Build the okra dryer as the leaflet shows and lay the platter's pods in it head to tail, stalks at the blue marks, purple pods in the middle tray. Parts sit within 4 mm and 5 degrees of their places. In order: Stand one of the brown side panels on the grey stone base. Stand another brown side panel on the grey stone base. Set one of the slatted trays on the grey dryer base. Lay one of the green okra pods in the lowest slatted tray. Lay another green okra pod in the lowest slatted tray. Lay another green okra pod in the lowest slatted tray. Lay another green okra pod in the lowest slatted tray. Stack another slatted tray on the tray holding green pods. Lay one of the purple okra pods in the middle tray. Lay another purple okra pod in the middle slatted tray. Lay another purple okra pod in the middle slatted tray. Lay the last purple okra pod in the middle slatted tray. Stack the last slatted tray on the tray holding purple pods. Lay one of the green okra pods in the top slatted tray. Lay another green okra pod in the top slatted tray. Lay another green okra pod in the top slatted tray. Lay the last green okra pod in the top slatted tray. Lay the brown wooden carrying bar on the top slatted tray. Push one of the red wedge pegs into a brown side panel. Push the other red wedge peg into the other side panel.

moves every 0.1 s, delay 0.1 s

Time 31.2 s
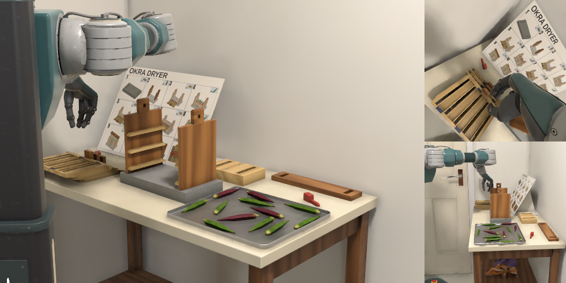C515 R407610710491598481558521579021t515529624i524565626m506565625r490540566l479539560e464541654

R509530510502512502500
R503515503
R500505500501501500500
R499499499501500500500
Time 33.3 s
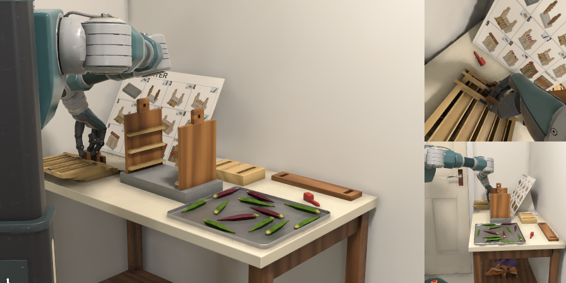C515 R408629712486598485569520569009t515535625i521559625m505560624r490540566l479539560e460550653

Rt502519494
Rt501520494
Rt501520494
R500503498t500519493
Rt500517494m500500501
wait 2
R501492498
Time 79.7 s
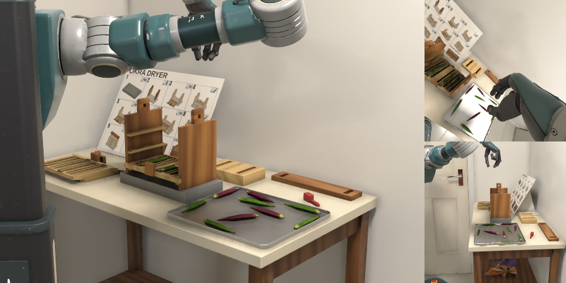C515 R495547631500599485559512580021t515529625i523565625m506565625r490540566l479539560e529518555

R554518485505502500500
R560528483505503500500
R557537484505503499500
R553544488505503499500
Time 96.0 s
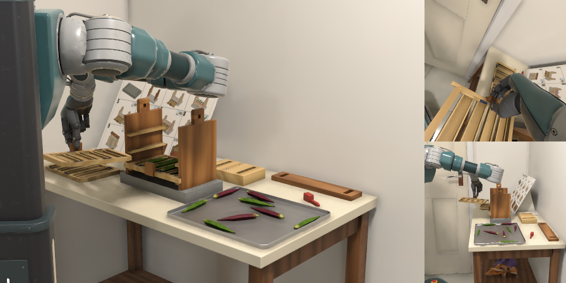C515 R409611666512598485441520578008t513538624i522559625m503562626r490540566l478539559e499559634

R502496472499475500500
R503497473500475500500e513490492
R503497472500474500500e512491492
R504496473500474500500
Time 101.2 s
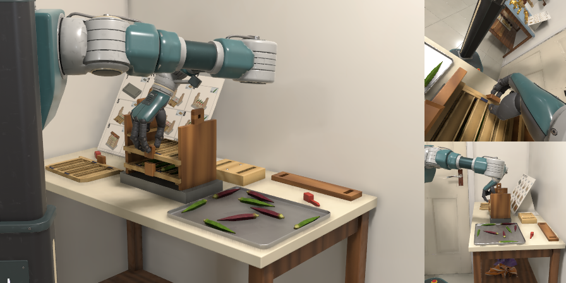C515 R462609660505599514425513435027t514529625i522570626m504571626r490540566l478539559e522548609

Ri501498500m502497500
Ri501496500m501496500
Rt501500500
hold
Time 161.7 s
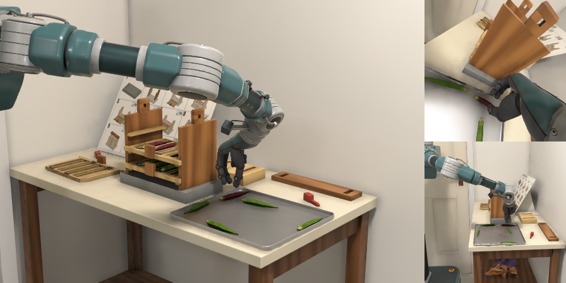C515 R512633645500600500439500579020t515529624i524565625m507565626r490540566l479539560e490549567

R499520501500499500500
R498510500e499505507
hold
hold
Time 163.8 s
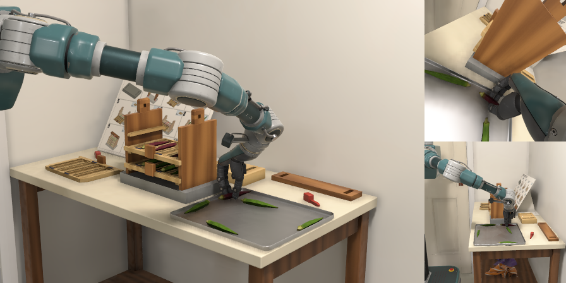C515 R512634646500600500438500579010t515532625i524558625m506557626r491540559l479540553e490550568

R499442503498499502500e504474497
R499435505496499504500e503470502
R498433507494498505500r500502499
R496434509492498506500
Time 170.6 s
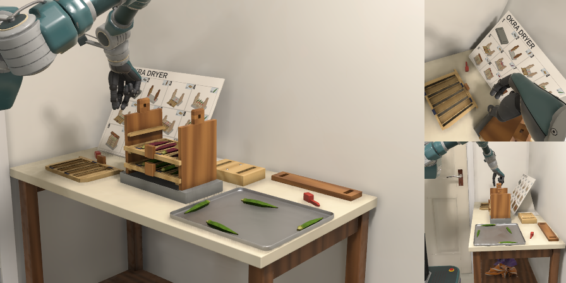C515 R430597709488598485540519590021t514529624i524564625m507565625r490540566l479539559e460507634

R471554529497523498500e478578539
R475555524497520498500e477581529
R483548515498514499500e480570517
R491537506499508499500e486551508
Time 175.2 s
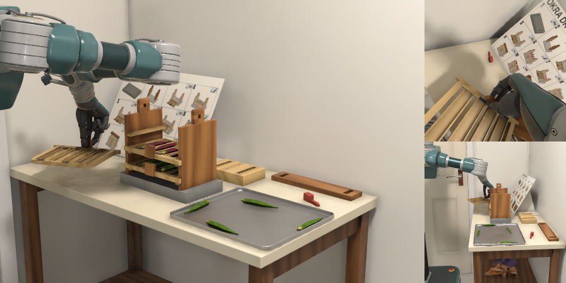C515 R410616694497598480520520596007t515536626i521559625m502557623r490540566l479539559e471550627

R490488463499475500500e517488481
R492489464499475500500e516487481
R493489466500474500500
R494489468500475500500
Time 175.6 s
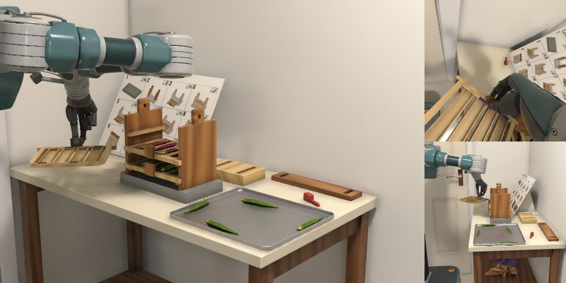C515 R407611679505598480484520597007t515536626i521559625m502557623r490540566l479539559e478545619

R495489470499475500500
R496490472499475500500
R498491473499475500500
R499491473499475500500
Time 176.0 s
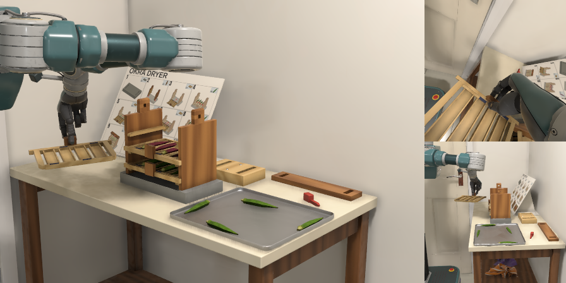C515 R406607668511598483454520587007t515536626i521559625m502557623r490540566l479539559e482541613

R500491473499474500500
R502491474499474500500
R503491476499475500500e508488483
R504491477499475500500
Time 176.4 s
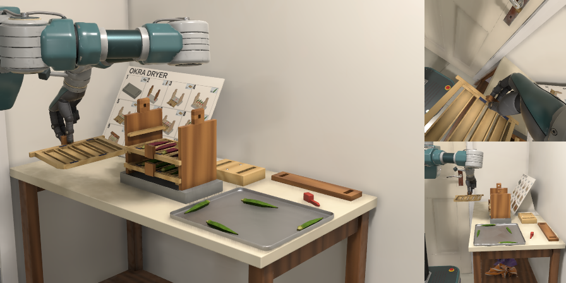C515 R407603655516598488423520561007t515536626i521559625m502557623r490540566l479539559e486536604

R505492477500475500500
R506492477500475499500
R508492479499475499500
R509493480499474499500
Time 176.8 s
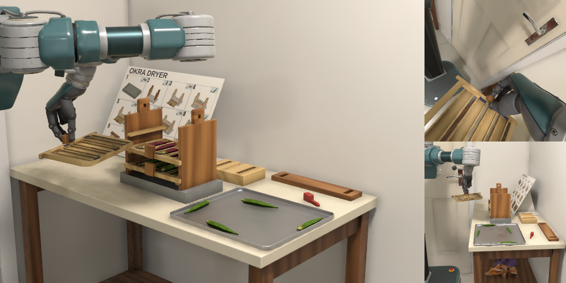C515 R410599646519598495407520530007t515536626i521559625m502557623r490540566l479539559e488534597

R511494481499474500500
R513494482499474500500e503497486
R514495484499475499500e504496487
R516495486500475499500e502499488
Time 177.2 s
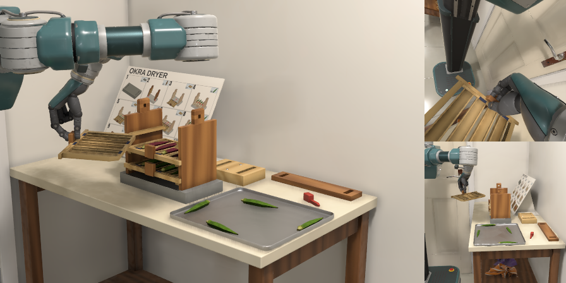C515 R414597639520598501402520498007t515536626i521559625m502557623r490540566l479539559e490533593

R517495487500475499500e501499490
R518496488499475499500e503499489
R519497489499475499500e502498491
R520498490499474499500e502499491
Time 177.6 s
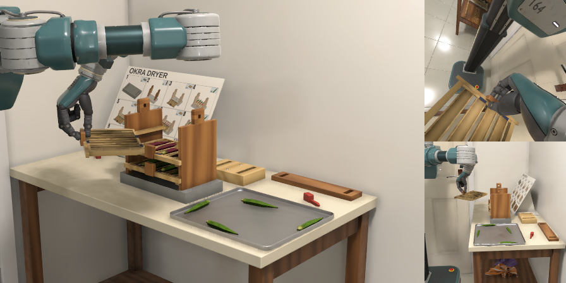C515 R422595634518598508409520463007t515536626i521559625m502557623r490540566l479539559e491532588

R522497493500475499500e501497492
R522500498500479499500
R521501503500484499500
R513502503499491499500
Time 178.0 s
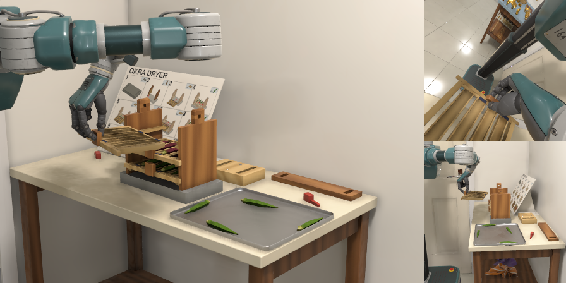C515 R432595631514598514429520432007t515536626i521559625m502557623r490540566l479539559e491532584

hold
hold
hold
hold
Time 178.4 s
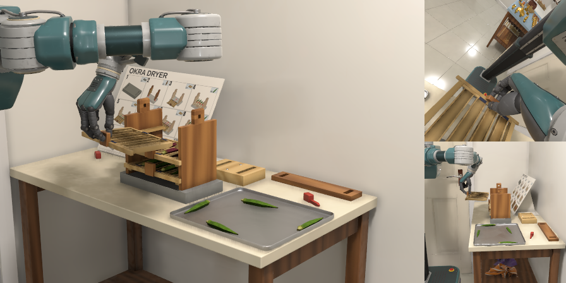C515 R434595632514598514433520428007t515536626i521559625m502557623r490540566l479539559e491532585

hold
R498500501
hold
R498499501
hold
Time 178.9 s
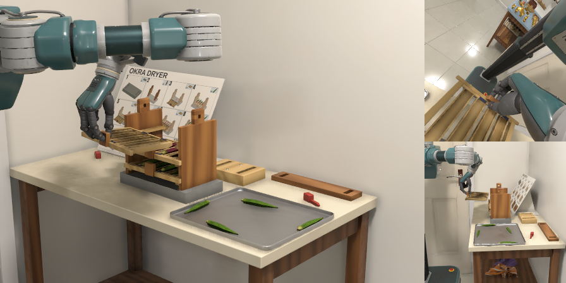C515 R434595632514598514433520429007t515536626i521559625m502557623r490540566l479539559e491532585

hold
R501500506501495496500
R504500512501491493500
R507500516500493494500
R512500516
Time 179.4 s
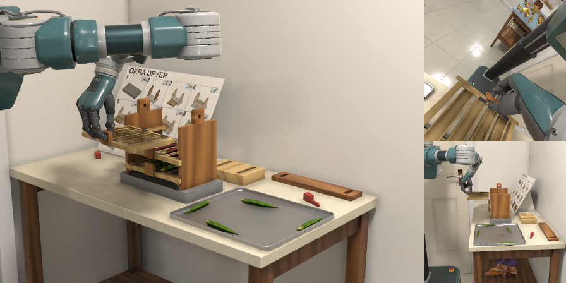C515 R436595635517597516439523425007t515536626i521559625m502557623r490540566l479539559e490531589

R518501519
R522502523
R523502527e498500509
R524501529e497498511
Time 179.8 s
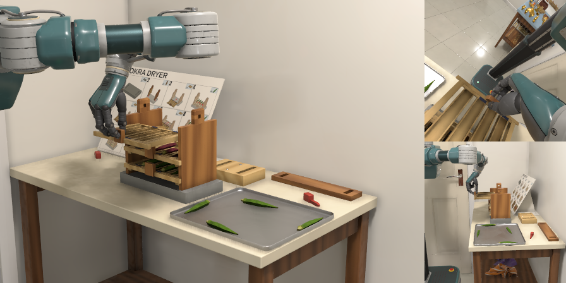C515 R445596644519597515441524423007t515536626i521559625m502557623r490540566l479539559e489532594

R524501528e497498511
R523501525
R518501520
R512502515
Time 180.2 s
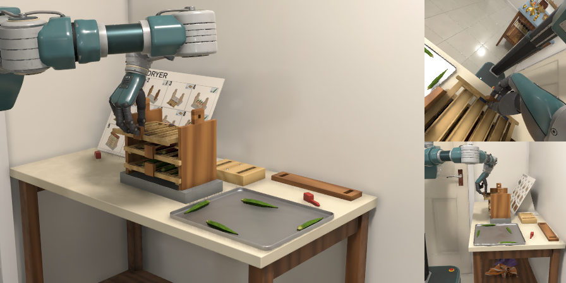C515 R454597654519597515441524423007t515536626i521559625m502557623r490540566l479539559e488532597

R509502511
R507501509
R504500506
hold
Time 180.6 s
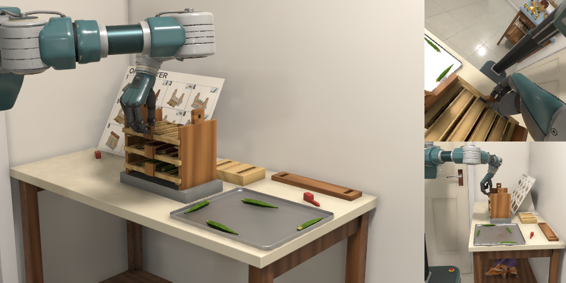C515 R459598660519597515441524423007t515537626i521559625m502558623r490540566l479539559e488533600

R501501502501500499500t498507496
Rt497506496
Rt497505498i500493498m501493497
Rt499504500i500499500m500499500
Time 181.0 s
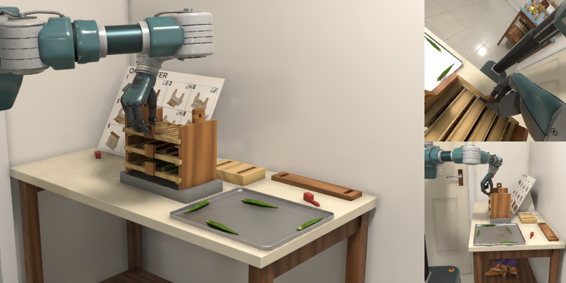C515 R459598660519597516441524423008t515534625i521558624m502556622r490540566l479539559e487533601

Rt501502501i500502501m500502501
Rt501501500i500503500m500503500
Rt501499500i500502500m500502500
Rt500497500i500501500m500501500
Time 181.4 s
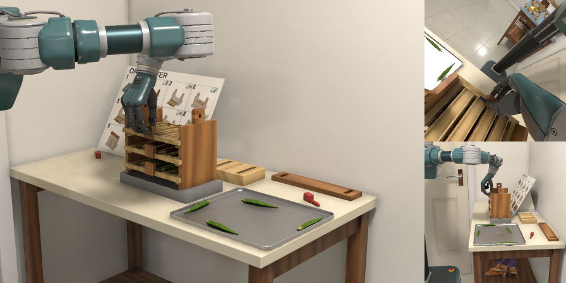C515 R459598660519597516441524423012t516536626i522563626m502561624r490540566l479539559e487533601

R499500500500500500500t500493499i500504499m500504500
Rt500490499i501507499m501510501
Rt500493499i502508499m504511501
Ri502504500m503506501
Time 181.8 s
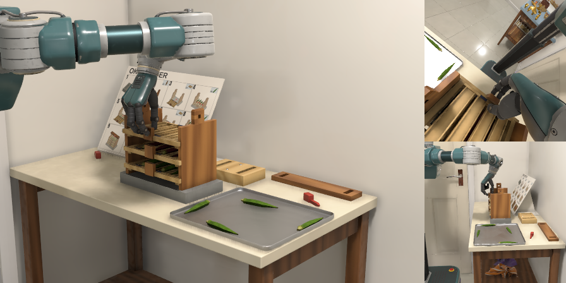C515 R460598660519597516441524423027t516527625i522570625m502569625r490540566l479539559e487533601

Ri501499501m503499501
Ri500496501m501496500
Ri500495500m501495500
Rt500501500
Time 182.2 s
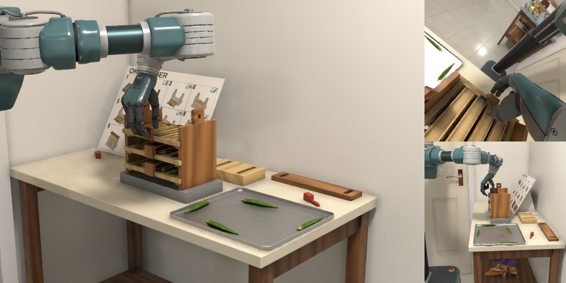C515 R459598660519597516441524423029t515526625i524570626m506570625r490540566l479539559e487533601

hold
R499497500t500503500i500498500m500497500
R499485500t500504499m500498499
R500473497t500512497i499494499m500494498r500500498l500500499e501487495
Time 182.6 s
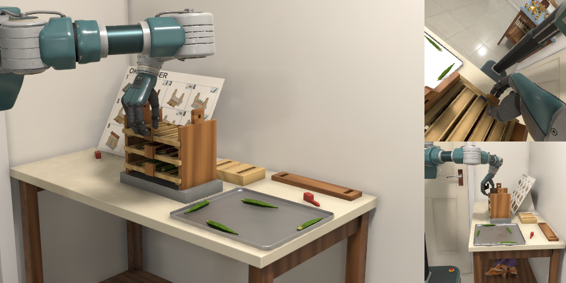C515 R460597660519597516441524423024t516528624i524567625m506566625r490540566l479539559e488532600

R504470486500501500500t501519494i499490497m500491496r500500497l501500497e504485484
R509476472499503500500t501516495r500500497e507488471
R517488457498504501500t499490503i501504501m500504502r500500502l500500502e509495457
R523498447498504502500r500500502l500500502e509502445
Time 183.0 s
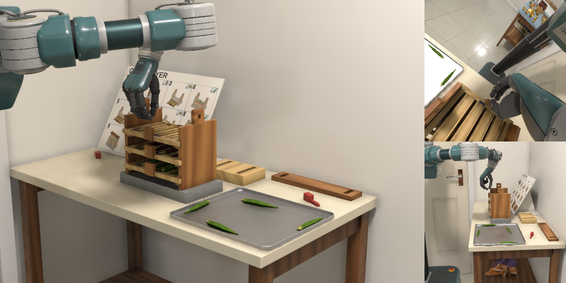C515 R462586653519597515439524424000t516545619i523558623m506558622r490540563l479539557e490527589

R527511445498504503500r500500502e506508442
R529520447497504503500r500500501l500500501
R531526451497504503500t500499500
R533528454497504504500
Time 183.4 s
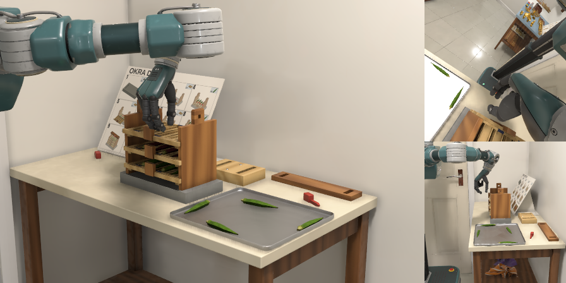C515 R474592630516598511434519427021t515529625i524565625m506565625r490540566l479539559e491531565

R535531457496504504500
R536534459496504504500e495509471
R536536460496503505500
R534538462496503505500
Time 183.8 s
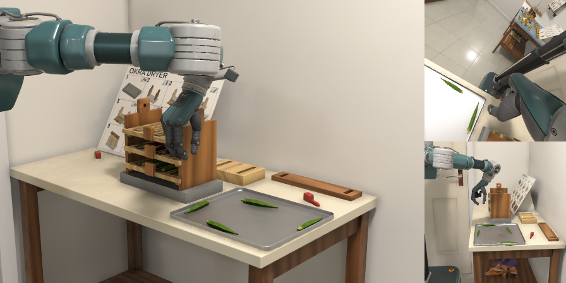C515 R487604613510599507429512430020t515529624i524565625m506565625r490540566l478539560e490535554

R531540465496503505500
R528540470497502505500
R519535479498501503500
R509527488499501501500
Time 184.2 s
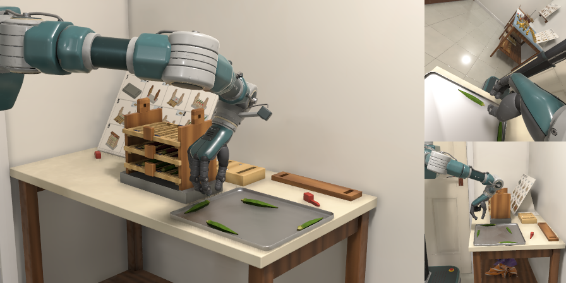C515 R501621598502600501426502433020t515529624i524565625m506565625r490540566l478539560e488540550

R502514495
hold
hold
hold
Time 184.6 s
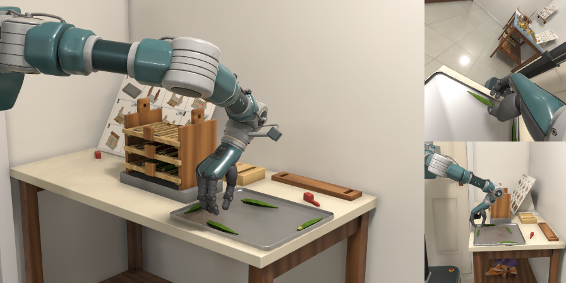C515 R503628595500600501425501434020t515529624i524565625m506565625r490540566l478539560e488543551

hold
R499509500500499500500
R498518499499498500500e502505510
R498520499499498500500e502506510
R499515500500499500500e501506507
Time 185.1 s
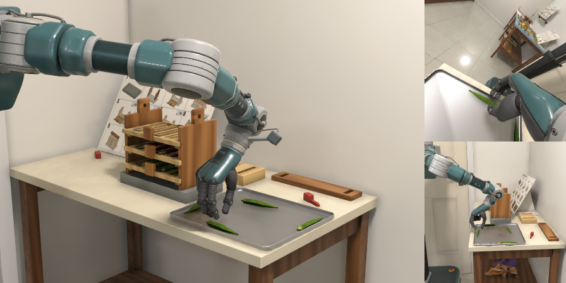C515 R503633595500600500427500432020t515529624i524565625m506565625r490540566l478539560e489544554

R500509501e501505506
R501504502e501502506
R501503503
R501505503
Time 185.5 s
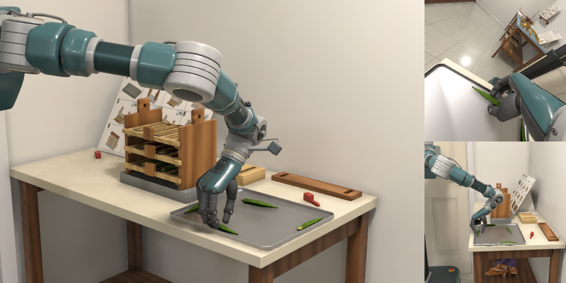C515 R504637595500600500427500432020t515529624i524565625m506565625r490540566l478539560e489546556

R501505503
R501503502
R501503501
hold
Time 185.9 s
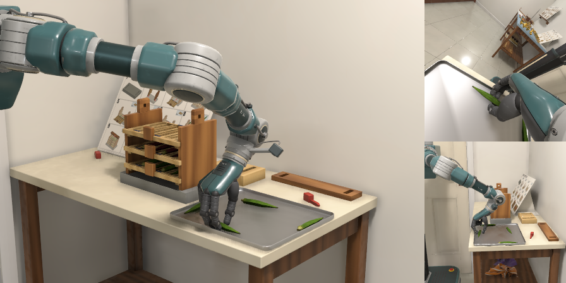C515 R505638596500600500427500432019t515531624i524565625m506565625r490540566l478539560e489546557

Rt500497501
Ri500499501
Rt500500501i500498501m500498501
Rt500503500i500495500m500496500
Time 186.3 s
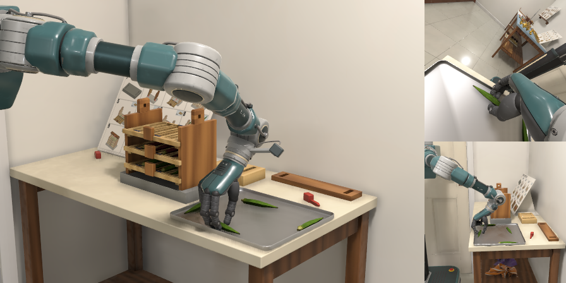C515 R505638596500600500427500432020t515530624i524565626m506565625r490540566l478539560e489547558

Rt500505500i500494500m500495500
Rt500505500i500493500m500494500
Rt500504500i500493499m500495500
Rt500499500i499491499m500500499
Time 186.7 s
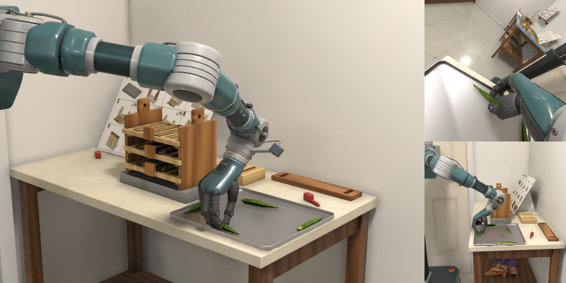C515 R505637596500600499427499432013t515534625i524563627m506560626r490540566l478539560e490547558

Rt500504499i499495499m500498499
Rt501509497i499495498m500495498r500500498l501500498
Rt501511497i499495498r500500497
Rt501509497i499494498r500500497l501500497
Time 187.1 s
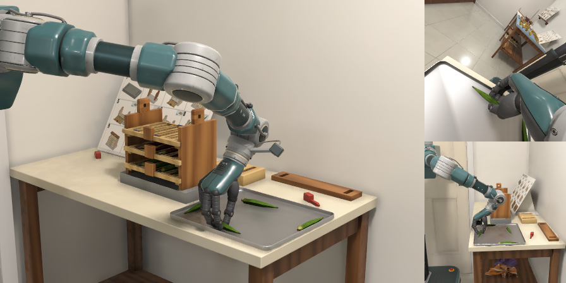C515 R505638596500600499427499432011t515534625i524561626m507559626r490540565l479539559e490547558

Rt501508498r500500497
Rr500500497l500500498
Rr500500497l500500498
R499500501
